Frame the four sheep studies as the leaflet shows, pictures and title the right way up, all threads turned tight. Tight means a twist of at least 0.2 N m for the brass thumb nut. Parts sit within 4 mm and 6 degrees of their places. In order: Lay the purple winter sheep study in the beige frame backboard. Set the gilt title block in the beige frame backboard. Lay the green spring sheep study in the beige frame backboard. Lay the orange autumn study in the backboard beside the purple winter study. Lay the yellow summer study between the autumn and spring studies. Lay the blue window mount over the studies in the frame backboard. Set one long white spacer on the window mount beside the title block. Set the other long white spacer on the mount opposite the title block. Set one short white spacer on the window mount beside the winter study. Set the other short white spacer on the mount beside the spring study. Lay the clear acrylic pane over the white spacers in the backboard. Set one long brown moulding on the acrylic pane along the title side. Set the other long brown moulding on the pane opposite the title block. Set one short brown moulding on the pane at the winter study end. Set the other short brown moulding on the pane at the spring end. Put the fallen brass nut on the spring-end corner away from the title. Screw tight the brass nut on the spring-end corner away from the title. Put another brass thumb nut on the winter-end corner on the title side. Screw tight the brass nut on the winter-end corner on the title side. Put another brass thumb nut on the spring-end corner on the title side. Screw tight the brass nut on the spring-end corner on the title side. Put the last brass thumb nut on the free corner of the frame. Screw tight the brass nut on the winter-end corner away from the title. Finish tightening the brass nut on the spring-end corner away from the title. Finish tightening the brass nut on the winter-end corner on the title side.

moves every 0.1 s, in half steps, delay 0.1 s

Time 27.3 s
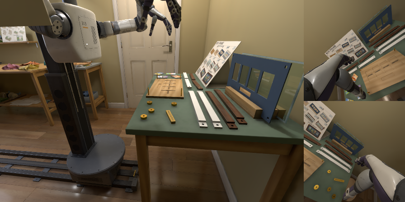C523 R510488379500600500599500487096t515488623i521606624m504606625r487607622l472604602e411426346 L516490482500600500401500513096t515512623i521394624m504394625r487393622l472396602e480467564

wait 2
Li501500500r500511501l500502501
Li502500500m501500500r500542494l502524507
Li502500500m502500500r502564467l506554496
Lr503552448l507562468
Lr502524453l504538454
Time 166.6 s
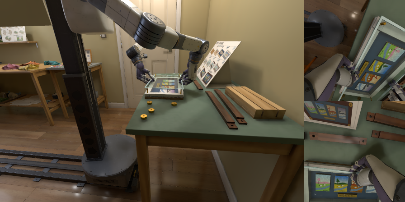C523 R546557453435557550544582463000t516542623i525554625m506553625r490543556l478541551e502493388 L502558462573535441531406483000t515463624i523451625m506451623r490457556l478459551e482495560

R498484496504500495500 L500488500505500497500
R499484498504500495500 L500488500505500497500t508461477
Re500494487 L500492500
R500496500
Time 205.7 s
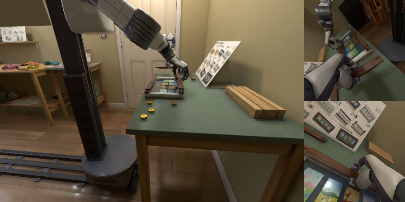C523 R544554454501600509598500482023t516530624i524565627m506571623r490542556l478542551e496492375 L534547525501600500515500599021t515471624i524435626m506435625r489457556l478458551e468489581

R501518497495502498500
R501520497496502500500t503520493m500499500
R503522496t503522493i497479492 Lt501483495
Rt503524492 Lt501482495i499510498m499509497
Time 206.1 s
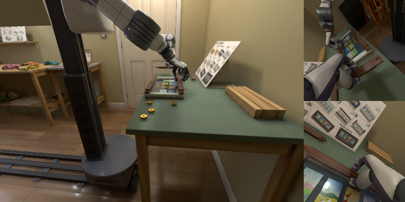C523 R545555454503600507598499481023t516529624i524564626m506571623r490542556l478542551e496493376 L533547525501600500515500599021t515471624i524436625m506435625r489457556l478458551e468489581

R503520496t504526491i497478492m500498500
hold
Rt503529489i497482494
Rt502528489 Lt502485496i499507497m500507497
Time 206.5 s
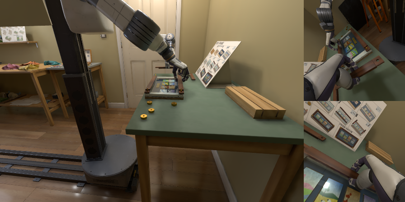C523 R545556454502600507598499481022t516529624i524563626m506569623r490542556l478542551e496493376 L533547525501600500515500599021t514472624i525436626m506435625r489457556l478458551e468489581

Lt502487497i499506498m500506498
R503516496t503525491i498482494m500501500 Lt502489497i499505498m500505498
R500506496 Lt502488497
R500496496 Lt501487497
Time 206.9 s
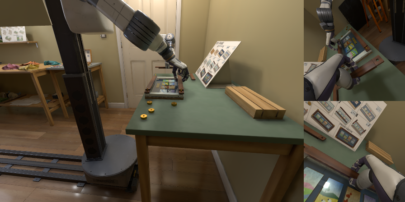C523 R545556454502600507598499481022t515530624i524564626m506569623r490542556l478542551e496493376 L533547525501600500515500599022t515472624i525436625m506435625r489457556l478458551e468489581

R502498495498500501500t502524492m500501500 Lt501486496i499507498m500506497
R503500494t501523492 Lt501485496m500507497
R501502497t501521492m500501500 Li499508498
Lt502484496
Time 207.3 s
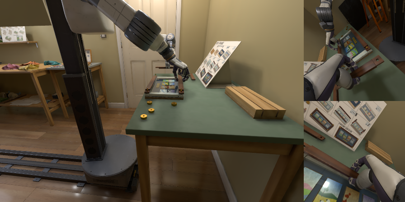C523 R545556453502600507598500480022t517531624i526565627m506570623r490542556l478542551e496493376 L534547525501600500515500599021t515472624i525436625m506435625r489457556l478458551e468489581

R497502499 Li498508498
R496502502
R496502505 Lt501485496
R494500505
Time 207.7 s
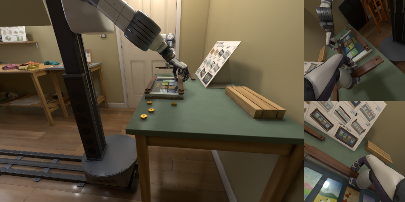C523 R544556453502600506598500480022t517531624i526566627m506571623r490542556l478542551e496493376 L534547525501600500515500599021t515471624i524435626m506435625r489457556l478458551e468489581

R496500505 Lt501487496i499508498m499506498
Li499507498
R497500499
R497500495t501520493i495479493
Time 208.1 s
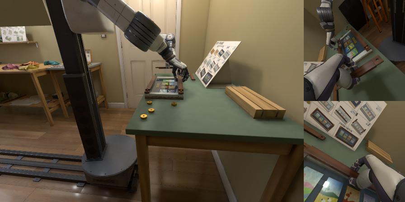C523 R544556454502600506598499480022t517532624i526566627m506571623r490542556l478542551e496494376 L534547525501600500515500599021t515472624i524435626m506435625r489457556l478458551e468489581

R500500496 Lt501486496i499508498
R503500501 Lt502485496m500507498
R504500500i497477492 Lt502484496
R505500502t502521493m500499500
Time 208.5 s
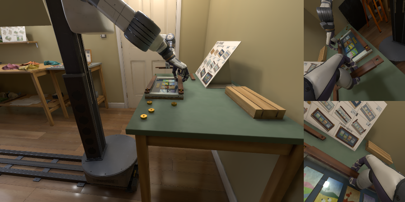C523 R544556454502600506598500480022t515532623i523567627m506571623r490542556l478542551e496494376 L534547525501600500515500599021t515471624i524435626m506435625r489457556l478458551e468489581

Lt501485496
R503500501 Lt501487496
R502500499 Lt501488497i499507498m500506498
R501502497e504494495 Lt501489497
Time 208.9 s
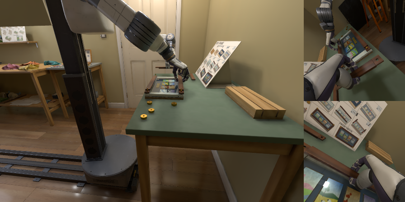C523 R545556454502600506598500480022t516531624i524566627m506570623r490542556l478542551e496494376 L534547525501600500515500599021t515471624i524435626m506435626r489457556l478458551e468489581

R498508496t502520493i497479493m500501500 Lm500505498
R496514497 Lt501489497i499506498
R497512499
hold
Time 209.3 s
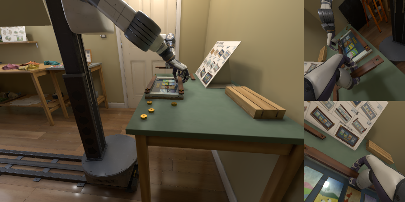C523 R544558454502600506598500480022t516531624i525566627m506571623r490542556l478542551e496494376 L534547525501600500515500599022t515472624i524435626m506435625r489457556l478458551e468489581

Lt501487496i499507498m500506498
Lt501486496
Lt501485496i499508498
Lt502484496m499507497
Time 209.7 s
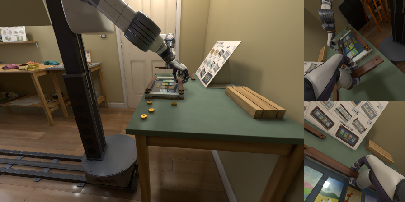C523 R544558454502600506598499480022t516531624i525566627m506571623r490542556l478542551e496494376 L534547525501600500515500599021t515472624i524435625m506435625r489457556l478458551e468489581

R499502498t501515495i497484495
Rt500505499i499494499
Rt500499500i500501500m500501500 Lt501485496
Rt500497500i500503500m500503500
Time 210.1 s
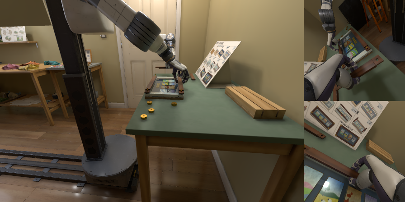C523 R544558454502600506598499480023t516531624i525567627m506571623r490542556l478542551e496494376 L534547525501600500515500599021t515471624i524435626m506435625r489457556l478458551e468489581

Rt500496500i500503499 Lt501486496m500506498
R500498500m500499500 Lt501487496
Rt500497500i500504499m500495500r500499501l500499501 Li499507498
Rt499497500i499503499m500495501r500497503
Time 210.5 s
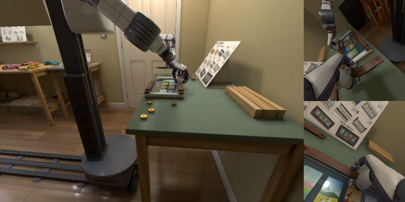C523 R544558453502600506598500480029t516527624i525570626m506573623r490542556l478542551e496494376 L534547525501600500515500599021t515472624i524435626m506435625r489457556l478458551e468489581

Rt499497500i499501499m500498501r500498506l501498505
Rm500500501l500500504 Lt501485496i499508498
R500496500l500500503
R500476500m500500501r500500502l500500502 Lt501484496m500507498
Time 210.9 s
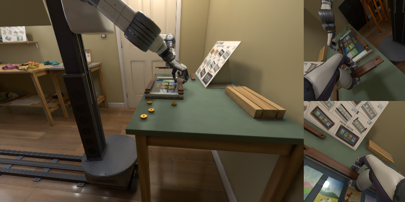C523 R544558453502600506598500480031t515524624i524572625m506570624r490540562l478540555e496494376 L534547525501600500515500599021t515471624i524435626m506435625r489457556l478458551e468489581

R498454496i500499500m500500501r500500502
R483448480500498500500r500500502l500500502 Lt502485496m500507497
R466456457498494501500m500501500r500500502l500500502 L500500500t502487496
R449476436498490501500r500500502e473472431 Lt501488497i499507498m500506498
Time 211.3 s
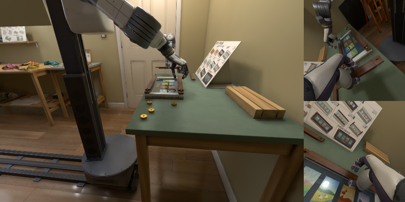C523 R542549451502600506598499482031t515524624i524571625m506570625r490540564l478540557e496491373 L534547525501600500515500599021t515471624i524435626m506435626r489457556l478458551e468489581

R438492424498490501500r500500502e460470419 Lt501489497
R434502419496490502500l501499502e449472418 Lt501488497
R435504421496490502500e443470421 Li499506498
R434504419497488499500e437464422
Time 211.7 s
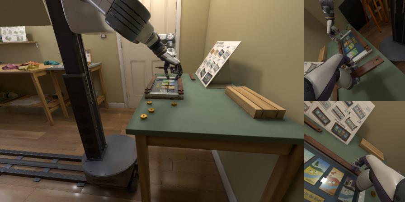C523 R529548434501600504599500489032t515524624i524571625m507571625r490540566l478539559e488485357 L534547525501600500515500599022t515472624i524436626m506435626r489457556l478458551e468489581

R436502420498488501500
R434502419496488502500
R436502420496490502500
R434504419498490501500
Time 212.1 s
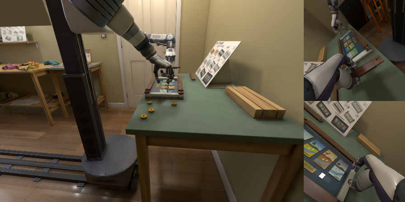C523 R515548417501600502600499498032t515524624i524571625m507571625r490540566l479539560e473477340 L534547525501600500515500599022t515472624i524435625m506435626r489457556l478458551e468489581

R436504420498490501500
R440512427498490501500 Lt502487496i499507498
R449524436498492501500
R468538460498494501500
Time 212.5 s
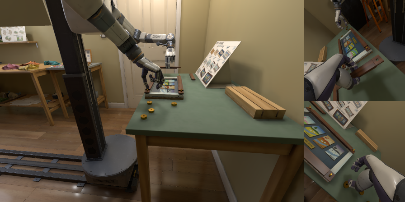C523 R501550401500600501600500505032t515524624i524571625m506571625r490540566l479539560e457464329 L534547525501600500515500599021t515471624i524435625m506435626r489457556l478458551e468489581

R486542482 Lt501486496i499508498m499507497
R497528495 Lt502484496m499508497
R500510500 Li498509498
Lt502483495
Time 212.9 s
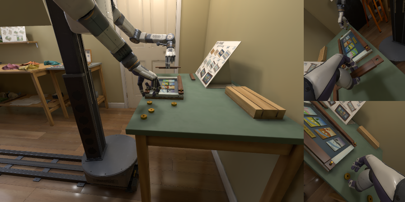C523 R498557397500600500600500507032t515524624i524571625m506571625r490540566l479539560e453463328 L534547525501600500515500599021t515471624i524435626m506435625r489457556l478458551e468489581

Lt501484495
R500502500 Lt501486496i499508498m500507498
R503516501 Lm500506498
R504530503 Lt501487497i499507498
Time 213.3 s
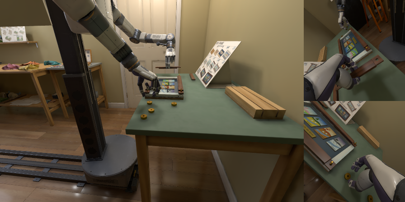C523 R498557397500600500600500507032t515524624i524571625m506571625r490540566l479539560e454463328 L534547525501600500515500599021t515471624i524435626m506435626r489457556l478458551e468489581

R504536503e516520510 Lt501488497
R501534502 Lt501489497m500505498
R502530499 Li500506498
R500524500 Lt501489497
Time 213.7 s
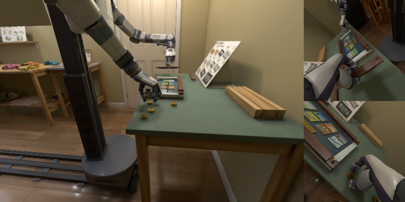C523 R499564398500600500600500507032t515524624i524571625m506571625r490540566l479539560e456467330 L534547525501600500515500599022t515472624i524435626m506435626r489457556l478458551e468489581

R500512500
Lt501488497
Lt501486496i499507498m500506497
hold
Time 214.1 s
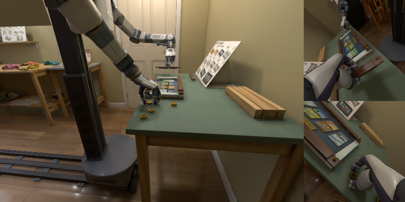C523 R499567398500600500600500507032t515524624i524571625m506571625r490540566l479539560e457469331 L534547525501600500515500599022t515472624i524436625m506435626r489457556l478458551e468489581

hold
Re488506499 Lt501485496i498508498m500507498
Re474514498 Lt502484496
Re470516498 Lt502484495m499508497
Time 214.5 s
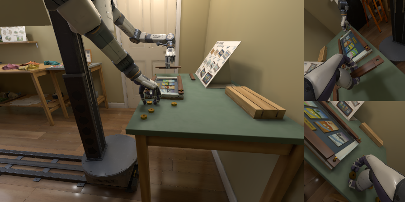C523 R499567398500600500600500507032t515524624i524571625m506571625r490540566l479539560e456470331 L534547525501600500515500599021t515471624i524436626m507435625r489457556l478458551e468489581

Re468516499
Re467516501 Lt501486496m499507497
Re467518501
Re465520502
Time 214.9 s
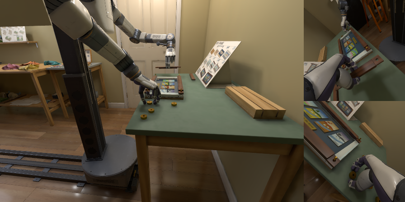C523 R499567398500600500600500507032t515524624i524571625m506571625r490540566l479539560e449473330 L534547525501600500515500599021t515471624i524435626m506435625r489457556l478458551e468489581

R501500502e463520503
Re461522507
Re459524508
Re455524510
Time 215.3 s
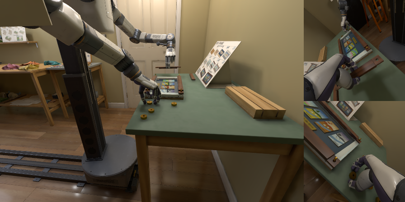C523 R499567398500600500600500507032t515524624i524571625m506571625r490540566l479539560e441477331 L534547525501600500515500599021t515471624i524435626m506435625r489457556l478458551e468489581

Re452526511
Re447530516
Re443534520
Re441534526
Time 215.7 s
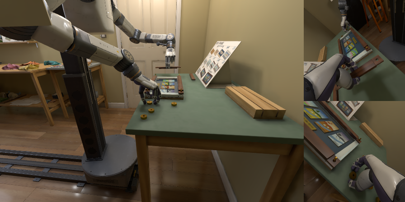C523 R499567398500600500600500507032t515524624i524571625m506571625r490540566l479539560e431483334 L534547525501600500515500599021t515471624i524435626m506435625r489457556l478458551e468489581

Re440538531
Re437540539
Re436542546
Re439542552
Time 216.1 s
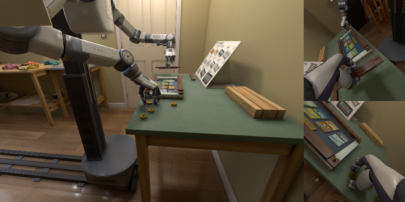C523 R499567398500600500600500507032t515524624i524571625m506571625r490540566l479539560e419491340 L534547525501600500515500599021t515471624i524435626m506435625r489457556l478458551e468489581

Re442542557
Re444542565
Re446542570
Re452542577
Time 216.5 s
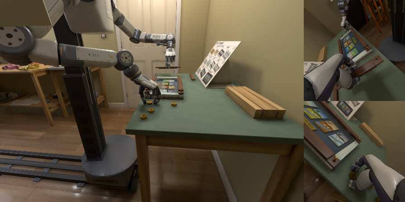C523 R499567398500600500600500507032t515524624i524571625m506571625r490540566l479539560e406500352 L534547525501600500515500599021t515471624i524435626m506435625r489457556l478458551e468489581

Re458540580
Re467532571
hold
hold
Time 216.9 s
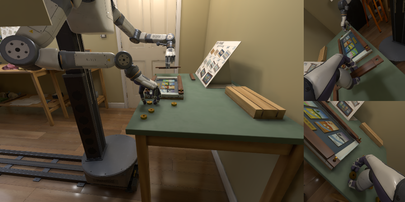C523 R499567398500600500600500507032t515524624i524571625m506571625r490540566l479539560e397508368 L534547525501600500515500599021t515471624i524435626m506435625r489457556l478458551e468489581

hold
Rm500499500 L500500496
Rt500504500i500496500m500495500 L496500479
L494500458
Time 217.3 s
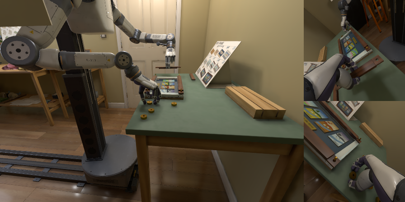C523 R499567398500600500600500507031t515524624i524571625m506570625r490540566l479539560e397508369 L534547524501600500515500599021t515471624i524435626m506435625r489457556l478458551e468489581

Ri500496500m500495500 L491502435
Rt500504500i500496500m500495500 L489502418498500501500
Ri500496500m500495500 L486500413
Rt499499500i500495500m499500500 L486500413
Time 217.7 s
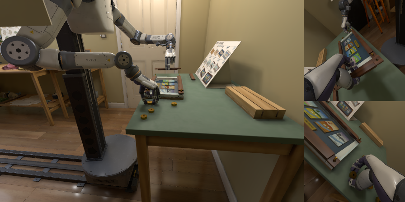C523 R499567398500600500600500507022t516528624i524565625m507564625r490540566l479539560e397508369 L532548510500600500515500599021t515471624i524435626m506435625r489457556l478458551e470492577

Ri500495500m500501500 L486500413499498498500e519516468
Ri500495500 L488502412e521514467
Rt501508498i499497499m500496498 L488500412
Rt503523493i498492497m499489496r500500497l500500498 L487500410497500499500
